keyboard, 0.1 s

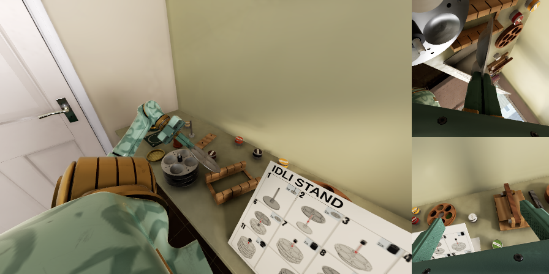R 455 83 -157, 63 50 60, 69 -1 -72, 110. L -62 336 433, 76 53 -37, 64 -70 31, 1. Base. Head 59 34. Camera 537, 0 56 83, 100 0 0

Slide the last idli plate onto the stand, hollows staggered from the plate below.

L> a10 f1 w2 i2 l3 x1
